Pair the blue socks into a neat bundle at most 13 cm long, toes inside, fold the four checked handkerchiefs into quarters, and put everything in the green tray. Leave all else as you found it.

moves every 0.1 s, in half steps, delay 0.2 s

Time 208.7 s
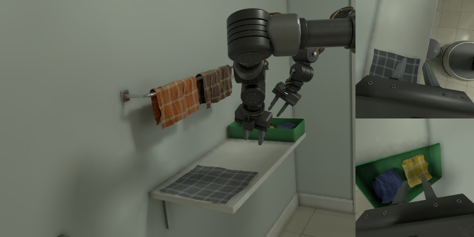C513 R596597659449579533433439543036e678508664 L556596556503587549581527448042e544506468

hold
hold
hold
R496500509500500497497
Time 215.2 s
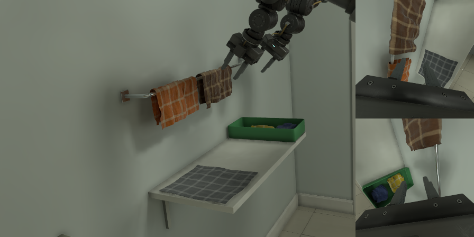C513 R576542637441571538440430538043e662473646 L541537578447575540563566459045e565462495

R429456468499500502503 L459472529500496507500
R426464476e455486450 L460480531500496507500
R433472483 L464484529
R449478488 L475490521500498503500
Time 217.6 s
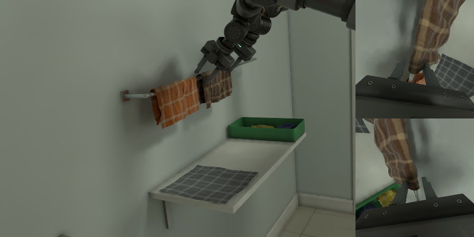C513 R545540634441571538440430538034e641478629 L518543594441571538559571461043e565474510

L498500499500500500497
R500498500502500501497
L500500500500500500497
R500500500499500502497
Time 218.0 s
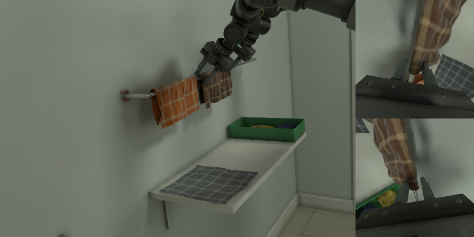C513 R544540633441571539440429538028e641478629 L518543594440571538559571462038e565474510

L501500498500500500497
R500500500500500500497
L500498500
hold
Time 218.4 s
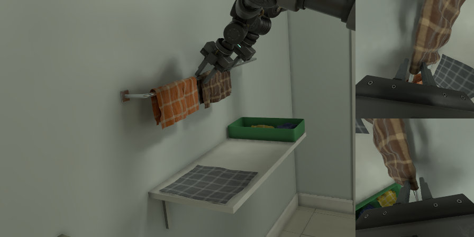C513 R544540634440571538440429538022e641478629 L518543594440571538559571462032e564474510

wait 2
L502500501500500500497
L501500498500500500496
L501500498
hold
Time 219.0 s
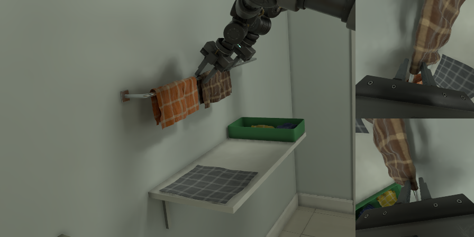C513 R544540634441571539440429538022e641478629 L518543594440571538559571462032e565474510

L500500500500500500497
hold
L500500500500500500497
hold
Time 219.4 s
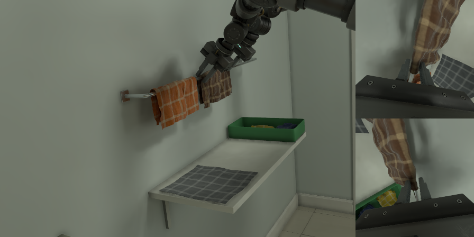C513 R544540634441571539440429538022e641478629 L518543594440571538559571462025e564474510

L500500500500500500497
R499502502
R496504502 L500500500500500500497
R495506504
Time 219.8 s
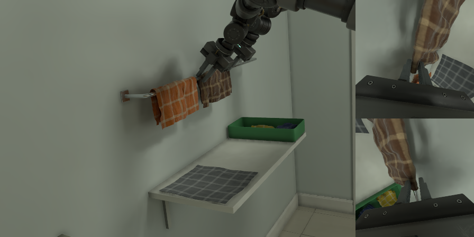C513 R544540634441571539440429538022e641478629 L518543594440571538559571462019e564474510

R495506504 L500500500500500500497
R494506505
R494504505 L500500500500500500497
R495504504
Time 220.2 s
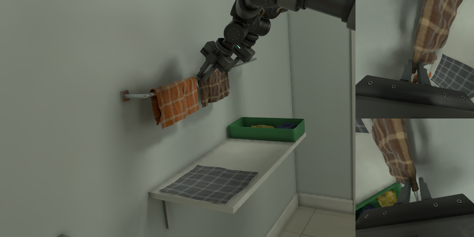C513 R544541634441571538440429538022e640479629 L518543594440570538559571462014e564474510

hold
L500500500500500500496
R499500502500500500497 L500500500500500500508
R500502500
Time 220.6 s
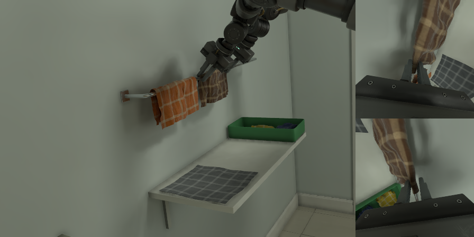C513 R543542634441571538440429538022e640480629 L518543594440570538559571462014e564474510

R501502498500500500496
R504504498
hold
R503502500500500500497
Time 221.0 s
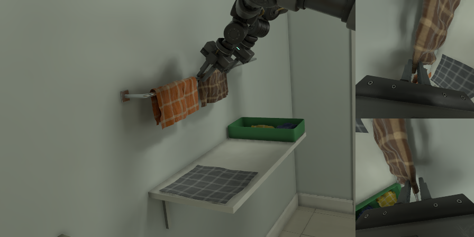C513 R543542634441571538440429538022e640480629 L518543594440570538559571462014e564474510

hold
R500500500500500500497
hold
hold
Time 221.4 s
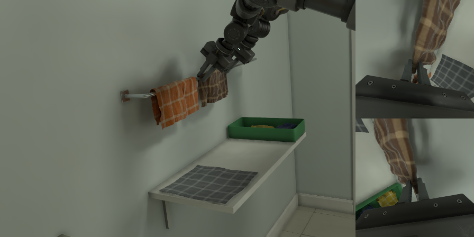C513 R544543634441571538440429538014e640480630 L518543594440570538559571462014e564474510

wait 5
R500500500500500500508
hold
hold
hold
hold
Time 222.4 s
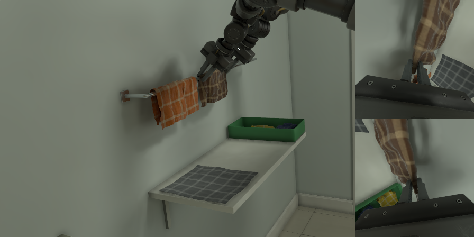C513 R544543634441571538440430538021e640480630 L518543594440570538559571462014e564474510

R502498497
R505500496
R506500495
R505502496
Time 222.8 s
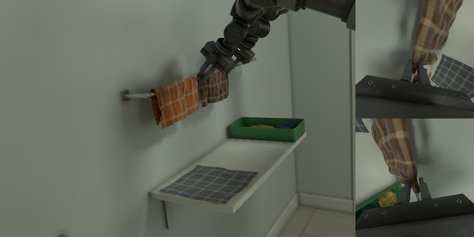C513 R544543634441571538440430538022e640480630 L518543594440570538559571462014e564474510

R503500500
hold
R499502502
R496504502
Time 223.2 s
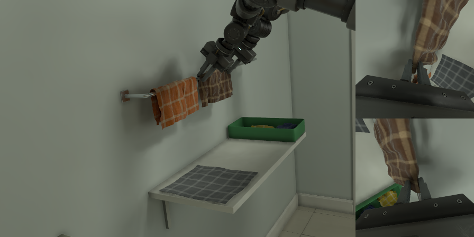C513 R545543634441571538440430538022e641480630 L518543594440570538559571462014e564474510

R496506502
R496504502
hold
R499502502
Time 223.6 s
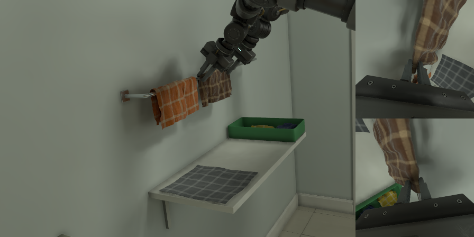C513 R544544634441571538440430538022e640480630 L518543594440570538559571462014e564474510

hold
R499500502500500500497
R497498500500500500508
R497496500
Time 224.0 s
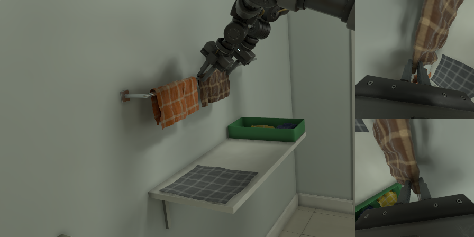C513 R544544634441571538440430538022e640481630 L518543594440570538559571462014e564474510

R497496500500500500497
hold
R499498502
hold
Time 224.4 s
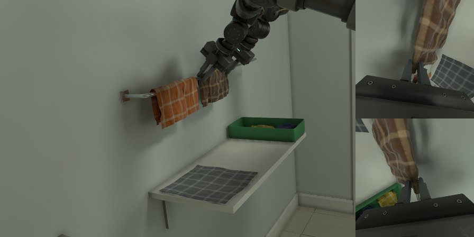C513 R543544634441571538440430538020e640481629 L518543594440570538559571462014e564474510

R500498500500500500497
hold
R500498500502500501497
hold
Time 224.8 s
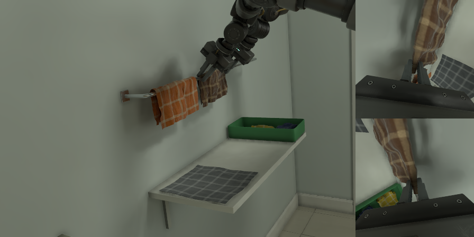C513 R543543634441571538440430538014e640481629 L518543594440570538559571462014e564474510

R500498500500500500500
R500498500500500500496
R500498500500500500508
hold
hold
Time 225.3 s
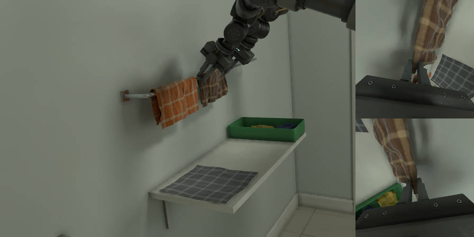C513 R543543634441571538440430538014e640481629 L518543594440570538559571462014e564474510

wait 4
R501496498
R504496498 L503498500
R504494498 L504496498
R505492496 L505494496
R508488496 L508492496
R509488494 L509490494
R509488494 L509490494
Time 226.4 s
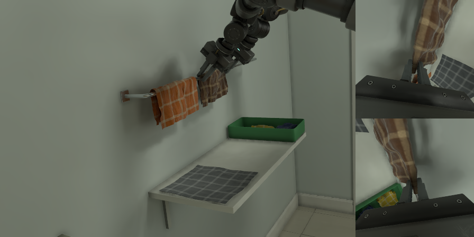C513 R544543634441571538440430538014e640480630 L518543594440571538559571462014e565474509

R508488493 L508490496
R506490495 L508492496
L505492496
R503498500500500500497e502492497 L502496497500500500497
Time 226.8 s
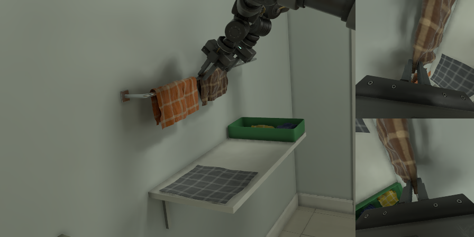C513 R545541633441571538440430538013e641479630 L519541593440570538559571462013e565473509

R501500498 L500498500
R502498497 L503498500
R504498498 L504496498500500500497
R504496498
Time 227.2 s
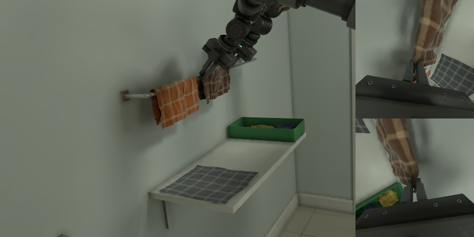C513 R545540633441571538440429538010e641477629 L520540593440570538559571462008e565472508

L504502498
R501498498 L501502498
L501500498
R503498500
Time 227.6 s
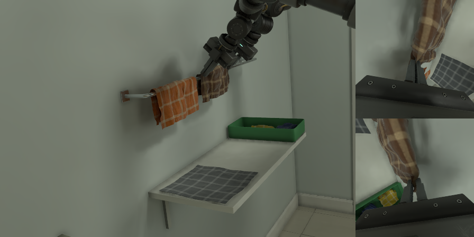C513 R546540632441571538440429538010e642477629 L521539593440570538559571462002e565472508

R504498498 L503498500
R504496498 L504496498
R504496498 L504496498
R504496498 L502496497
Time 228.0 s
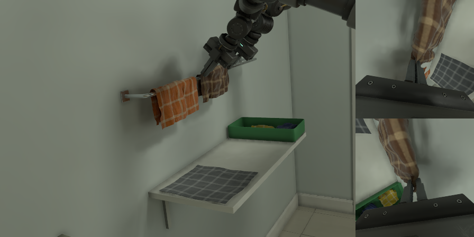C513 R547539632441571538440429538010e642477630 L521539592440570538559571462002e565471508

R504496498 L502496497
R503496500 L504496498
R504496498 L503496500
R504494498 L504494498
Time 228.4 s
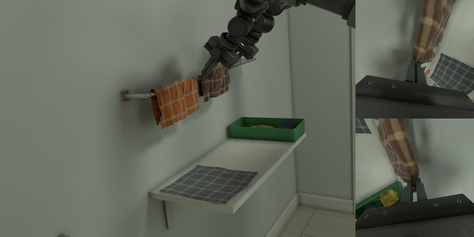C513 R547539632441571538440429538010e642476630 L522539592440570538559571462002e565471507

R502494497 L504494498
R502496497 L502496497
hold
hold
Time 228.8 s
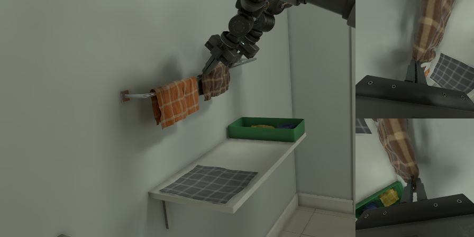C513 R548538632441571538440429538010e643475630 L522538592440570538559571462002e565470507

hold
R500500500500500500495
R500500500500500500495
R501498498500500500495
L501498498
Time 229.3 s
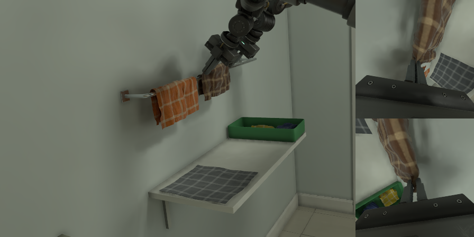C513 R548538631441571538440429538009e643475630 L522538592440570538559571462002e565470507

hold
R503498500 L503498500
L503498500
Le504492501
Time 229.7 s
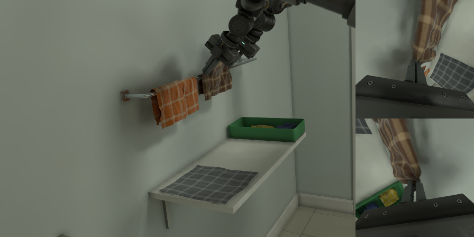C513 R548538631441571538440429538008e643475630 L522537591440570538559571462002e565470506

hold
hold
R500500500
hold
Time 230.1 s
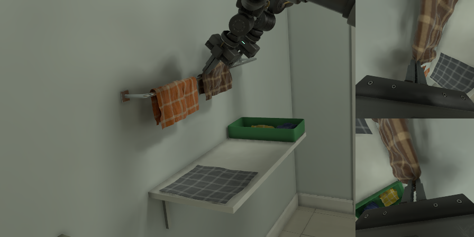C513 R548537631441571538440429538008e643475630 L523537591440570538559571462002e566469507

hold
hold
hold
hold
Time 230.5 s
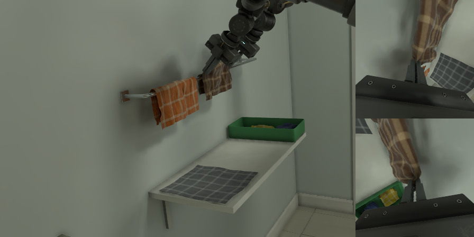C513 R548537631441571538440429538008e643475630 L523537591440570538559571462002e566469507

hold
hold
hold
R504488498 L501488498
R505474496 L505474496
